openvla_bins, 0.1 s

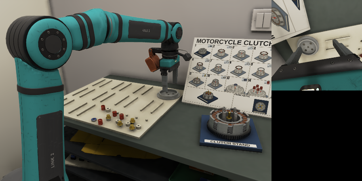R 152 -27 1028, 6 93 37, -50 35 -80, 104. Camera 1312, -6 -93 -37

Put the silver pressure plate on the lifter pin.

128 130 137 128 130 129 242
